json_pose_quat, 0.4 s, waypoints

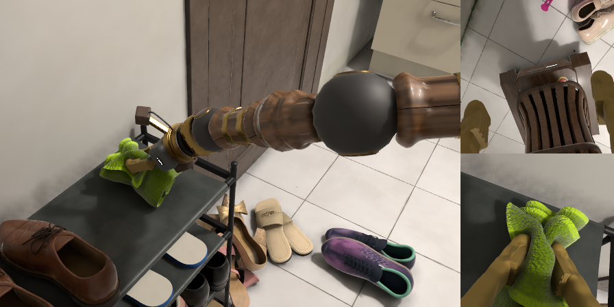R 581 -646 594, 60 -47 -65, -62 -79 0, 16. L 430 -17 660, -1 0 -100, 0 -100 0, 100. Camera 569 50 1203, -18 -74 -65, -98 20 4
{"right": {"position": [0.581, -0.646, 0.594], "rotation": [0.138, 0.858, -0.296, 0.396], "gripper": 0.016}, "left": {"position": [0.430, -0.017, 0.660], "rotation": [0.001, -1.000, -0.001, 0.003], "gripper": 0.100}}

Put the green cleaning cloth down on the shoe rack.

{"right": {"position": [0.565, -0.658, 0.567], "rotation": [0.138, 0.858, -0.296, 0.397], "gripper": 0.008}, "left": {"position": [0.430, -0.016, 0.660], "rotation": [0.000, -1.000, -0.002, 0.002]}}
